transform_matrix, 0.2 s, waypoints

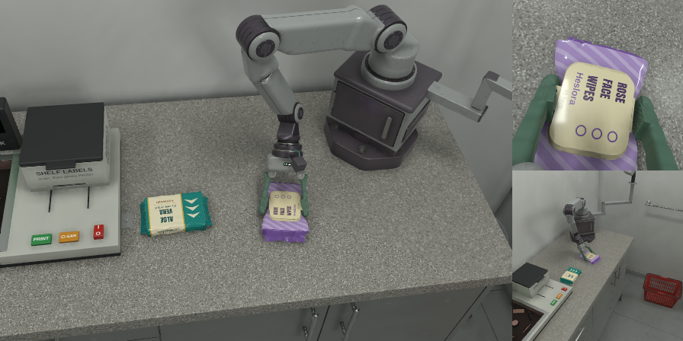R 340 -36 933, 55 38 -74, 56 -83 -1, 80. Camera 1002 308 1953, -54 -35 -77, -59 81 5
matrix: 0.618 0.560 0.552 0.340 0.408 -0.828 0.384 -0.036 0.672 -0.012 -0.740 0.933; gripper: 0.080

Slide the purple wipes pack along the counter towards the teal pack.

matrix: 0.662 0.420 0.621 0.363 0.303 -0.908 0.291 -0.055 0.685 -0.004 -0.728 0.932; gripper: 0.087
